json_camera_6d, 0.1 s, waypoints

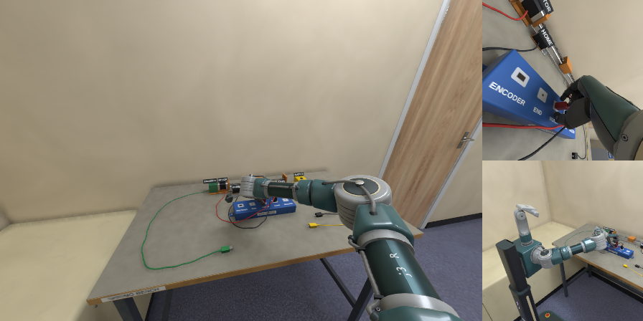R 101 187 761, 47 73 50, -7 -54 84, 16, tips 15 25 124, 15 69 125, 7 43 74, -10 40 68, -22 39 59. Base. Head -17 23. Camera 528, 0 -92 -39
{"arm": {"position": [0.101, 0.187, 0.761], "rotation": [-0.882, 0.428, 0.196, -0.073, -0.536, 0.841], "gripper": 0.016, "thumb": [0.015, 0.025, 0.124], "index": [0.015, 0.069, 0.125], "middle": [0.007, 0.043, 0.074], "ring": [-0.010, 0.040, 0.068], "little": [-0.022, 0.039, 0.059]}, "base": [0.000, 0.000, 0.000], "head": [-0.296, 0.395]}

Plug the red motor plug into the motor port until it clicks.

{"arm": {"position": [0.101, 0.186, 0.761], "rotation": [-0.882, 0.428, 0.196, -0.073, -0.536, 0.841], "gripper": 0.017, "thumb": [0.015, 0.024, 0.125], "index": [0.015, 0.069, 0.126], "middle": [0.007, 0.044, 0.074], "ring": [-0.010, 0.041, 0.068], "little": [-0.021, 0.039, 0.059]}, "base": [0.000, -0.001, 0.000], "head": [-0.295, 0.393]}
